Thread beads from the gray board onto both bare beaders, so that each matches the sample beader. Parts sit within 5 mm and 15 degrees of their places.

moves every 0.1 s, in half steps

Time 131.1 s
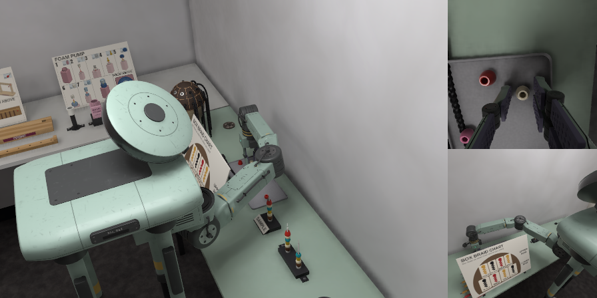C534 R500822690499600505596500528029e516758597

R500500500
R502500499500500500471
hold
R500500500
hold
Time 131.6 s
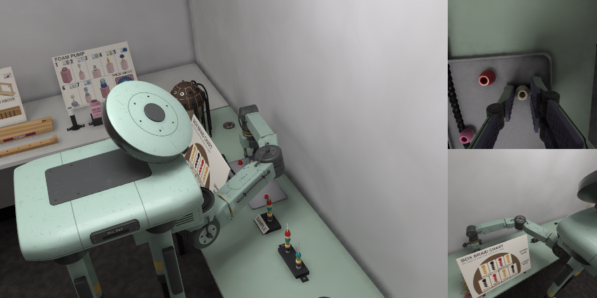C534 R500823689499600505596500528018e516758597

hold
hold
hold
hold
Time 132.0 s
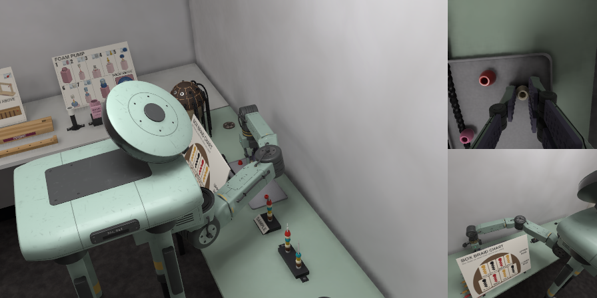C534 R500822689499600505596500528016e516758597

R500496500
R500480500
R502460493
R508444465
